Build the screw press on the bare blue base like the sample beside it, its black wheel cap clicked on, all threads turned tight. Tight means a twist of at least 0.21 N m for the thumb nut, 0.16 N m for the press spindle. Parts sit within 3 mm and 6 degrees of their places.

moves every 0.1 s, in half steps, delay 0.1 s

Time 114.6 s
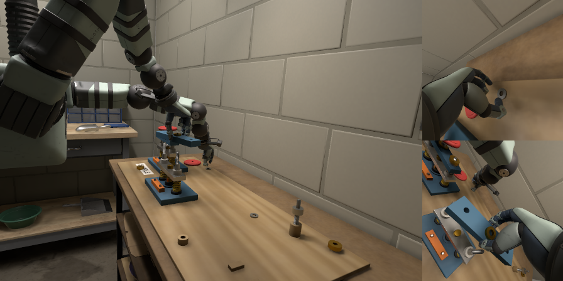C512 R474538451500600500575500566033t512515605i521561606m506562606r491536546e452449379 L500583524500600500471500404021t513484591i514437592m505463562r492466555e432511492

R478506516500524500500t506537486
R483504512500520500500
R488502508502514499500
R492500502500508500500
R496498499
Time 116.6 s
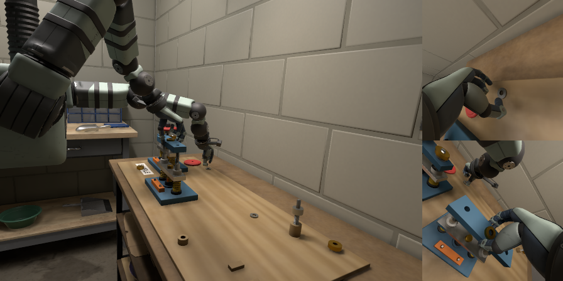C512 R470544456501600499589499546034t514515605i521561606m506562606r491536546e444450394 L500583524500600500471500404021t513484591i514437592m505463562r492466555e432511492

R497498499
hold
hold
R497500497
R497508497
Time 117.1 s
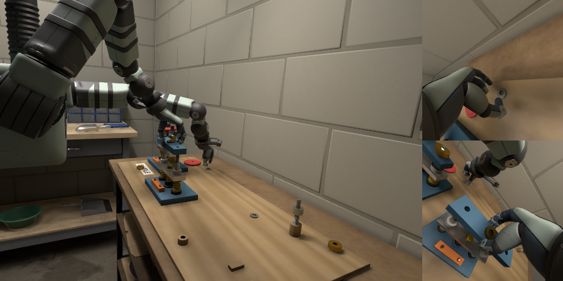C512 R470545456501600499589499546034t514515605i521561606m506562606r491536546e444450395 L500583524500600500471500404021t513484591i514437592m505463562r492466555e432511492

R497518497
R497524499
R497524499
R497520497
R497512497
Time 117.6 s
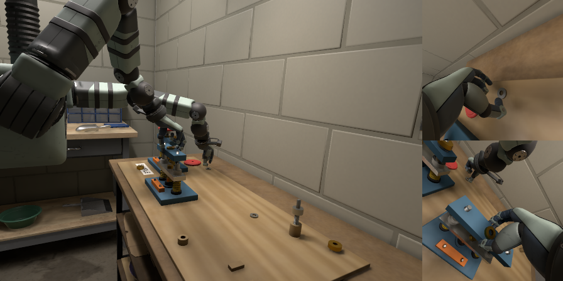C512 R470552456501600499589499546034t514515605i521561606m506562606r491536546e446454399 L500583524500600500471499404021t513484591i514437592m505463562r492466555e432511492

R497504497
R497498499
hold
hold
hold
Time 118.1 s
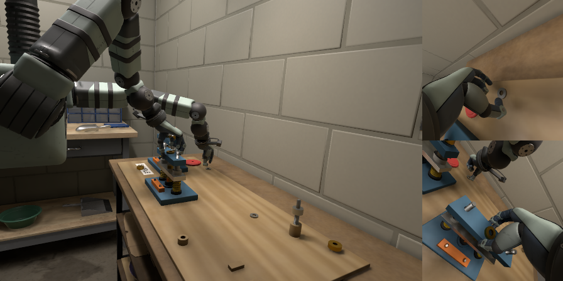C512 R470554456501600499589499546034t514515605i521561606m506562606r491536546e447454400 L500583524500600500471500404021t513484591i514437592m505463562r492466555e432511492

R499498496t501520495i499490498m499490497 L497514497503498501500
R499496496t501500500i500499500m500499500 L497528497
Rt500499500i500501500m500501500 L496530495
R497494499 L495520497t501498500i500502500
Rt500501500i500501500m500501500 Lt501495500i500505500
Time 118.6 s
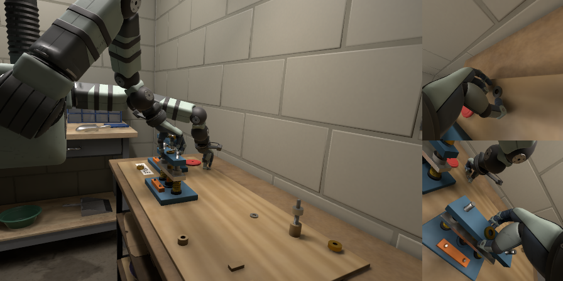C512 R470553456501600499589499546038t514512605i521563606m506563606r491536546e447454400 L500588524499600501472500404021t513484591i514437591m505463562r492466555e433515490

R497496499t500500499i500501500m500501500 L497502497
Rt500496499i500505499m500505499 L497502497i500505500
R499498498t499493499i499508499m500508499r500499504 Li501505500
Rt499493500i499509500m499509500 Lt500498500
R497500499r501499504 Li500505501
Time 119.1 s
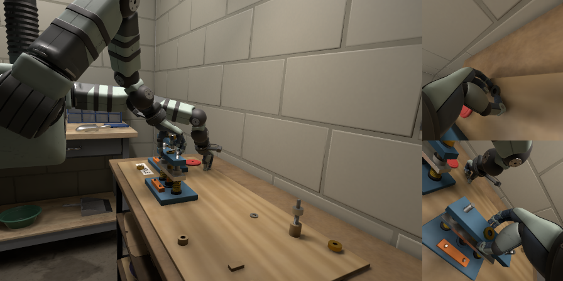C512 R470553456501600499589499546046t514509604i521568605m506568605r491535547e447454400 L500588524500600501472501404014t514480591i514442591m505463562r492466555e433516489

R497504499t500499500i500502500r501499505 Lt500497500i500504501
R497506499m500499500 Lt501497500i501505500
Ri500499500m500499500r500500504 Lt500499500i500503500
Lt500499499i500502499m500500499r500500499
Lt500497498i500504498m500500497r500500498
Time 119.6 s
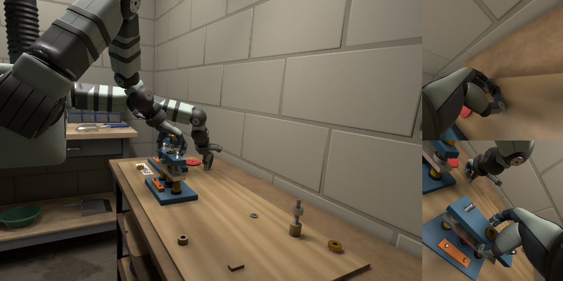C512 R470554456501600499589499546054t513506604i520573605m505573606r492534555e447455401 L500588524500600501472501404010t514477591i515446592m505463562r492466555e433516490

Lr500500497
Lt501496499m500500497
Rt500498501i499503500m500496498 Li501505499m500500497r500500498
Rt500493501i497508500m499483491 Lr500500498
Rt500488500i495513499m499468475 Lt500497499m500500497r500500498
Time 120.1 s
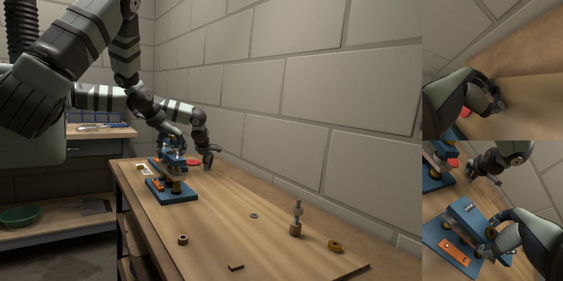C512 R470554456501600499589499546055t513503605i519576606m505566603r492534556e447455401 L500588524500600501472501404009t514477590i515446591m505463557r492466552e433516489

Rt499487498i494513498m500470463
Rt500491498m501477469 Lm500500498r500499498
Rt500495499
hold
Rm500499495
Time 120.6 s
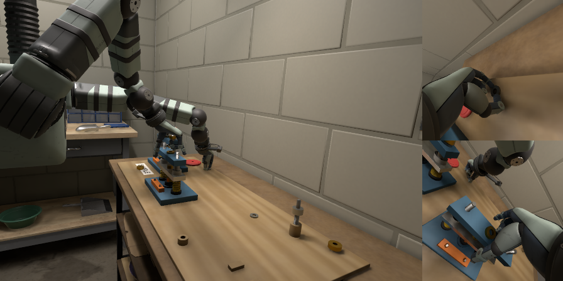C512 R469554456501600499589499546061t513490603i513589604m505537567r492534556e447454400 L500588524500600501472501404009t514477591i515446591m505463555r492466549e433516490

Rt500505501i500495501 Lm500499499r500499499
hold
R499498498
Rm500500499
hold
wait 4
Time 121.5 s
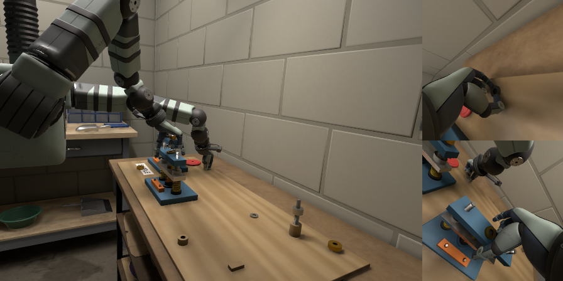C512 R470554456501600499589499546053t513494604i513584605m505536562r492534556e447454400 L500588524500600501472501404010t514477591i515446591m505462554r492465548e433516489

R500500500
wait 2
L496498499
L496492499
L496482499
R497498499 L497474497
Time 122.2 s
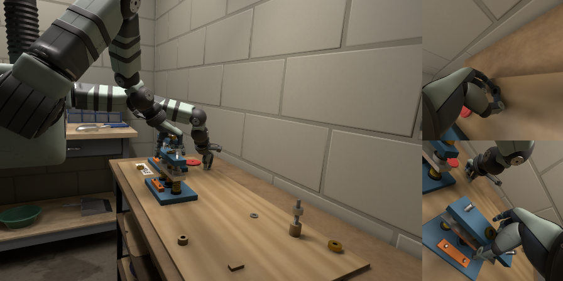C512 R470554456501600499589499546053t513494604i513584605m505536562r492534556e447455401 L500588524499600501472500404010t514477591i515446592m505462554r492465548e433515490

L497470497
L495474497
L496484499
L497492499
hold
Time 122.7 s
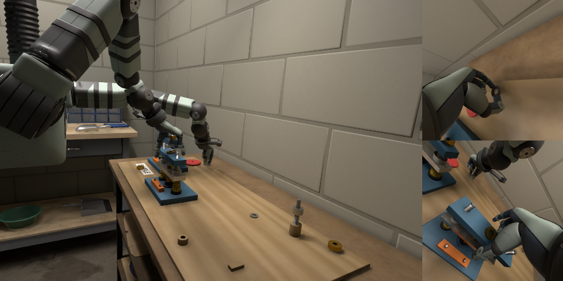C512 R470554456501600499589499546053t513494604i513584605m505536562r492534556e447454400 L500582524499600501472500404010t514477591i515447592m505462554r492465548e432511491

hold
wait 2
R506490494 Lt501496498
R515478489t500503500i499497499e515496476
R529460480500502500500t500506497i499492495
R542444474t500509492i500490491 L497496497
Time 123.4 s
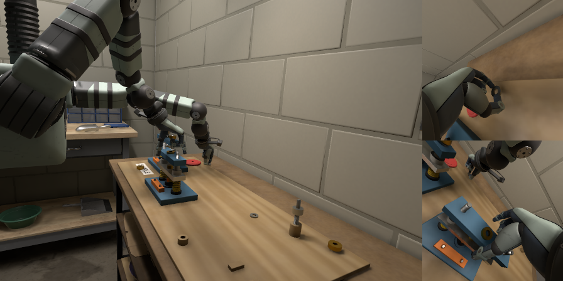C512 R471552455501600499589499546052t513495604i513583605m505536562r492534556e448454398 L500582524499600501472500404010t515477591i515447592m505462554r492465548e433511491

R555430467500504500500t500510488i500490488 L496486495
R562424463t500510489i501491491 L493476492
R565440460500504500500t501510493i501492495 L484460482500504500500
R567468459500504500500t500504497i500497499 L475448470500508500500
R567506461500504500500t500503499i500497500 L464440453500510500500e471436533
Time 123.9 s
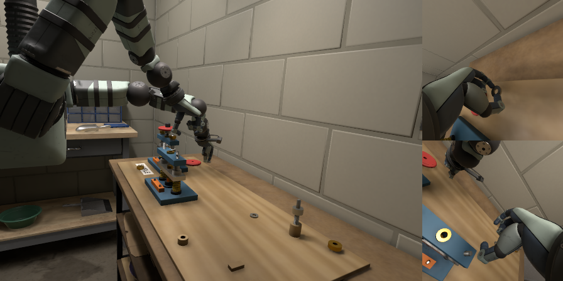C512 R486536446501600499590500544028t513511591i513566591m505536562r492534556e450449381 L499578522499600501471500404010t515477591i515447592m505462554r492465548e431507493

R568538463500504500500i500499500 L455440439500512500500e471420520
R569562460t500503499i501497499m500500498r500500499 L447442429500514500500e469410508
R568574459502504499500t500502500i500499500m501500500r500499500 L443446422500516500500e469410495
R568580459502504499500i500498500m500500501 L440446419498518501500e469410483
R568580459502504499500t500503500i500496500m500500498r500500498 L440448419499518503500e467410469
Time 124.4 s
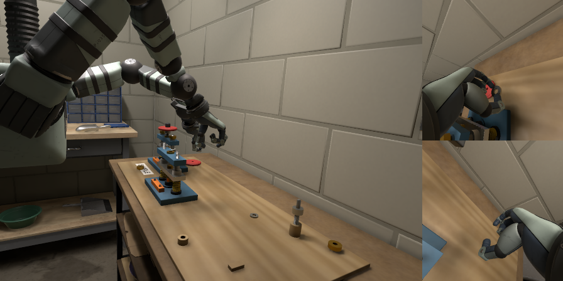C512 R504546436500600499591500541022t513515590i514563591m505537561r492534555e462455375 L488563507501600501460501408010t515477591i515447592m505462554r492465548e423486499

R569580460500504500500t500501500i500501500m499500500r500501500 L440448421501516502500e466410454
R569580460500504500500m500500501r500500501 L440446421501516502500e463412445
R569580460501504497500t500499500r500500501 L441446423501516502500e458422449
R567576461501504497500 L443450424498516501500e457440459
R558568466 L447458427498514501500e462448460
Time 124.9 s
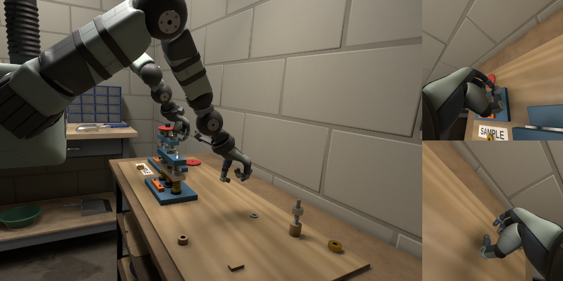C512 R523567426500600500593500538021t513516590i514563591m505536562r492534556e477471372 L472549487500600502447501415010t515477591i515447592m505462554r492465548e412463487

R549558471502502499500 L452472436500514500500e469458462
R536542480500502500500 L461492452501512502500
R523526486500502500500 L472510467
R510512497 L484520484498504501500
R502504499 L492524494
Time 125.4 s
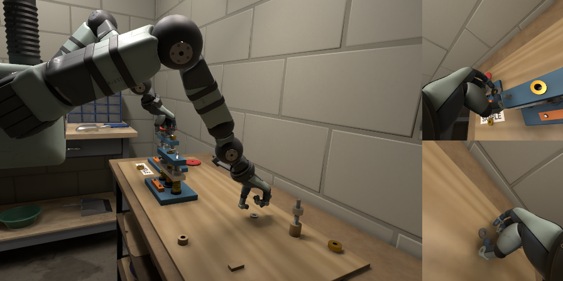C512 R535581419500600500593500536021t513516590i514563591m505536563r492534555e483482371 L461544472500600502438501422010t515477591i515447592m505462554r492465548e406454479

L496514499
R496496501 L497504499
hold
hold
hold
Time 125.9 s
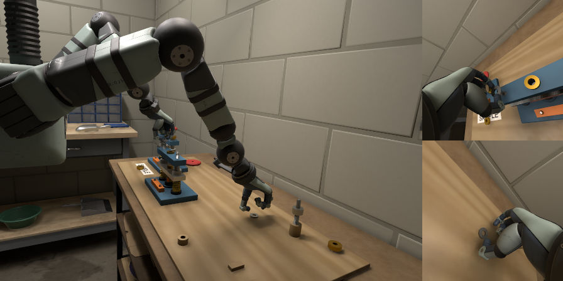C512 R536582419500600501593500536021t513516590i514563591m505536563r492534555e484483371 L461547471500600501437501422010t515477591i515447592m505462554r492465548e407455479

hold
L499500503
R497496503 L499502504
hold
hold
hold
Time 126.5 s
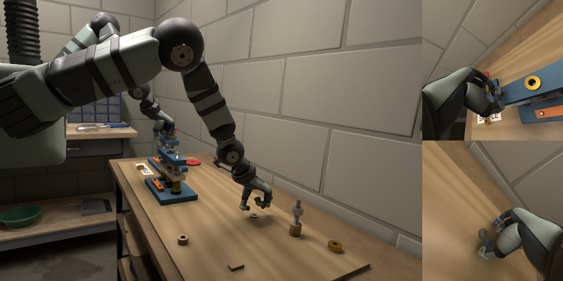C512 R536582419500600501593500536021t513516590i514563591m505536563r492534555e483483371 L461548471500600501437501422010t515477591i515447592m505462554r492465548e408455479

L496500501496500495500
L494500502492500490500
L494506502492500490500
L494510502495500491500
L496510501496500495500
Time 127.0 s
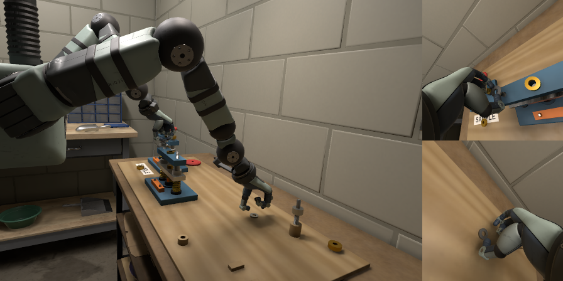C512 R536582419500600501593500536021t513516590i514563591m505536563r492534555e483483371 L461548471505600497437501422010t515477591i515447592m505462554r492465548e406455482

L498508501
hold
hold
R496498499
hold
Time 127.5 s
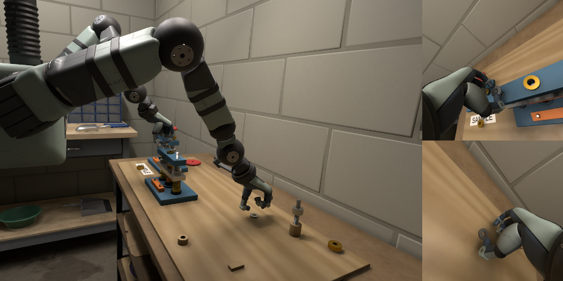C512 R536582419500600501593500536021t513516590i514563591m505536563r492534555e483483371 L461550471507600495437501422010t515477591i515447592m505462554r492465548e407456483

L496502501
L496510501
L498520501
L498522501
L498516501
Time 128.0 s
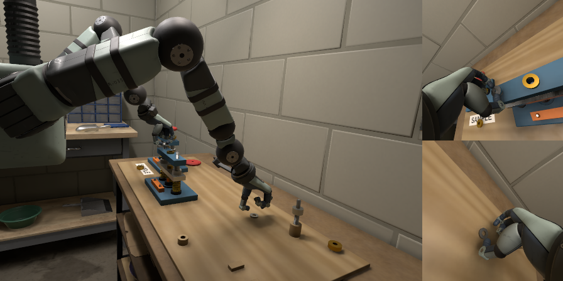C512 R535582419500600501593500535021t513516590i514563591m505536563r492534555e483483371 L461553471507600495437501422010t515477591i515447592m505462554r492465548e409458483

L496508501
hold
hold
R498514501 Lt499498499i500502499
R498530501 L498498501t499500500i500501500
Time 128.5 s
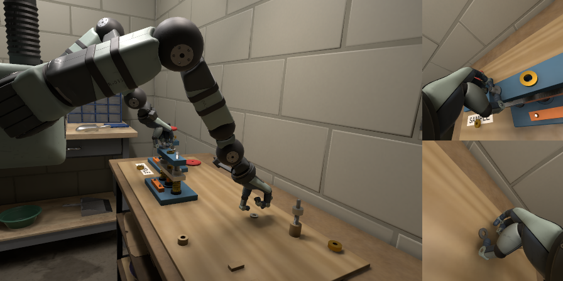C512 R536582419500600501593500536021t513516590i514563591m505536563r492534555e483483371 L461555471507600495437501422010t515477591i515447592m505462554r492465548e410458482

R498530501 Lt500501500i500499500
R498520501t501501500i500499500 L498496501
R498508501t501505500i500495500 Lt500502500i500498500
L496494499t500502500i500498500
Lt499505500i499494500m500501504r500501503
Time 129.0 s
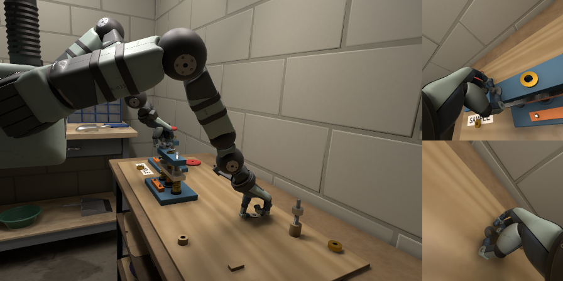C512 R536587419500600501594500535020t514517590i514562591m505536563r492534555e485486373 L461554471507600495437501422011t515478591i515445592m505462554r492465548e410458482

Ri500496501 L498494501t499507500i499492500m500501506r500501505
Rt500501500i500496501 L498494501t499505500m500501506
Rt500502500i500496500 L498492501m500500504r500501504
Rt500503500i500495500 L497494499m500500503
Ri501495500 L497494499
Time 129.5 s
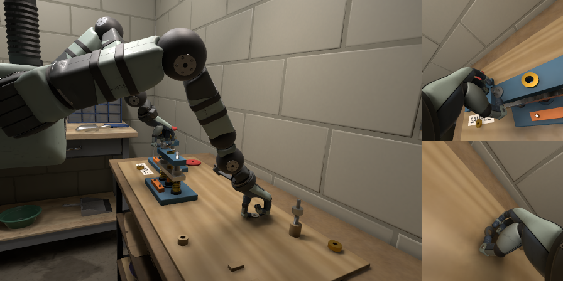C512 R536587419500600501594499535013t514521590i514558591m505536563r492534555e485487373 L461553472507600495437501422022t514485591i514437592m505463561r492466553e409457483

Rt500503500 Lr500500501
Rt500499500i500499500
Rt500501499i500498499m500500498r500500499
Rt500502499i500497499m500500497r500500497
Rt501504499i501496499
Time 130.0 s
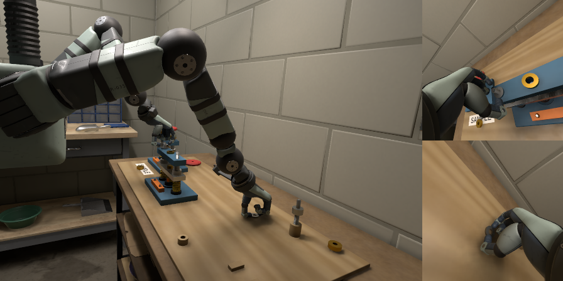C512 R536587419500600501594500535010t514523590i515555591m505536562r492534555e485487373 L461552471507600495437501422022t514485591i514437592m505463562r492466555e409457483

Rm500500497 Lt500501503i500497504m500500504
Rm500500497r500500498 Lt500507510i501489511m499496519
R496502499r500500498 Lt502517513i502480512m499477536
Rm500500497r500500498 Lt500521509i504479507m500456537
Lt499517503i505489502m501454522
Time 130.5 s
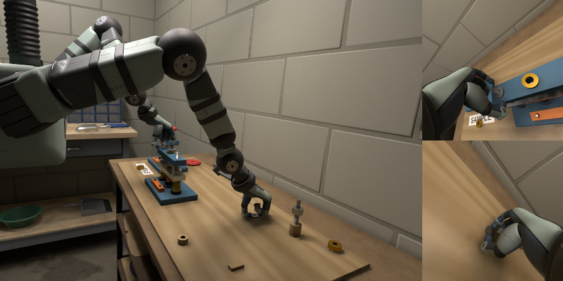C512 R536587419500600501594500535009t514524590i515554591m505537557r492534551e485487373 L461552471507600495437501422038t514493601i514424603m504459584r492466555e409457483

Rm500500498r500501498 Li504495499m501470505
Lt499504499m501480500
Lm500493500
Lt500498501i501499500m500501500
hold
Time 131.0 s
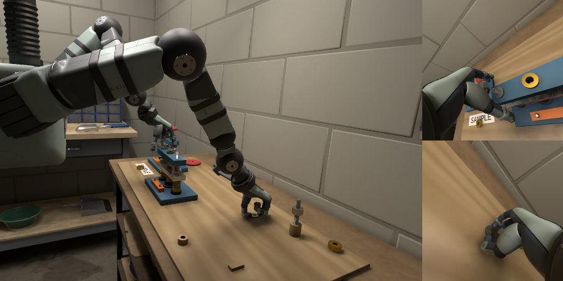C512 R536587419500600501594500535009t514524590i515554591m505537555r492535549e485487373 L461552471507600495437501422080t513510603i519414605m505410605r492466555e409457483

L498498501i500499500
Li500501500
hold
L498498501i500499500
Li500498499
